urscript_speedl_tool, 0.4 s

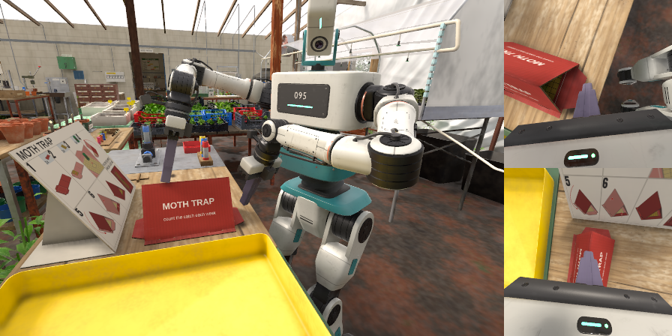R -234 257 664, -19 95 -25, -29 19 94, 0. L -18 361 744, -32 91 26, 71 6 70, 0. Base. Camera 403, 0 32 95, 100 -1 0

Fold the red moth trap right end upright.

speedl(in_tool([0.000, 0.000, 0.000, 0.00, 0.00, 0.00]), a=5) # right
rq_move(255) # right
speedl(in_tool([0.001, 0.007, 0.005, -0.20, -0.06, 0.69]), a=5) # left
rq_move(255) # left
set_base([0.000, 0.000, 0.000])
